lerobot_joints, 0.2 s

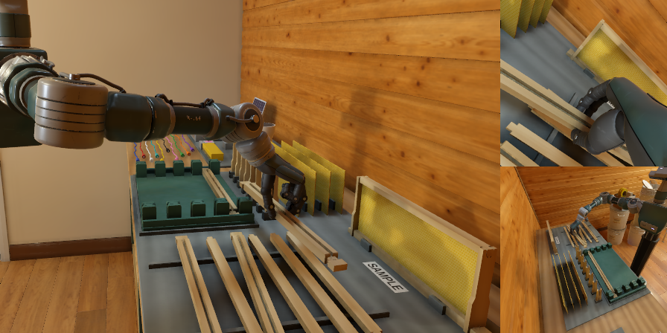R joints 54 89 -62 104 69 -49 32, 503 -448 978, 1 0 -100, 99 -16 1, 21, tips 15 28 125, 24 64 126, 6 64 125, -10 43 56, -22 42 51. Torso joints 721. Base. Camera -34 -1239 1323, 48 84 -25, 87 -49 3
{"j1.pos": 54.4, "j2.pos": 89.4, "j3.pos": -62.2, "j4.pos": 104.1, "j5.pos": 68.8, "j6.pos": -49.0, "j7.pos": 31.9, "grip.pos": 22, "thumb_x.pos": 14.8, "thumb_y.pos": 28.1, "thumb_z.pos": 124.5, "index_x.pos": 23.8, "index_y.pos": 64.2, "index_z.pos": 125.5, "middle_x.pos": 6.2, "middle_y.pos": 64.4, "middle_z.pos": 125.4, "ring_x.pos": -10.1, "ring_y.pos": 42.7, "ring_z.pos": 56.0, "little_x.pos": -21.9, "little_y.pos": 41.6, "little_z.pos": 50.8, "t1.pos": 721.3, "forward.pos": 0.0, "left.pos": 0.0, "turn_left.pos": 0.0}

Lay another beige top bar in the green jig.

{"j1.pos": 54.4, "j2.pos": 90.1, "j3.pos": -61.0, "j4.pos": 114.6, "j5.pos": 62.6, "j6.pos": -54.2, "j7.pos": 43.3, "grip.pos": 6, "thumb_x.pos": 15.9, "thumb_y.pos": 42.2, "thumb_z.pos": 120.6, "index_x.pos": 22.1, "index_y.pos": 56.4, "index_z.pos": 123.5, "middle_x.pos": 6.0, "middle_y.pos": 57.4, "middle_z.pos": 122.4, "ring_x.pos": -10.6, "ring_y.pos": 42.3, "ring_z.pos": 56.5, "little_x.pos": -21.4, "little_y.pos": 41.3, "little_z.pos": 51.3, "t1.pos": 721.3, "forward.pos": -0.1, "left.pos": 0.0, "turn_left.pos": 0.0}
